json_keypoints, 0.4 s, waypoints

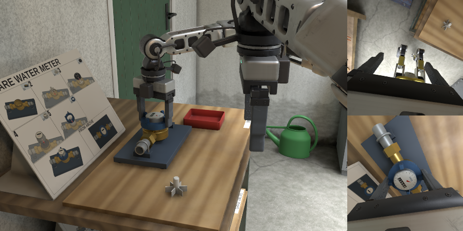R 541 -311 96, 0 0 -100, -89 46 0, 81. L 313 136 272, 0 0 -100, 0 -100 0, 110. Base. Camera 377 730 526, 10 -92 -37, -99 -10 -1
{"right": {"points": [541.6, -310.6, 216.0, 586.1, -334.0, 95.8, 496.3, -287.0, 96.1]}, "left": {"points": [312.9, 136.0, 391.8, 312.9, 71.0, 271.9, 313.0, 201.0, 271.8]}, "base": [0.0, 0.0, 0.000]}

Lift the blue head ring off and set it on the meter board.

{"right": {"points": [541.5, -310.3, 216.1, 583.6, -293.5, 96.0, 498.9, -327.6, 96.2]}, "left": {"points": [312.9, 136.1, 391.9, 312.9, 71.0, 271.9, 313.0, 201.0, 271.9]}, "base": [-0.2, 0.0, 0.000]}
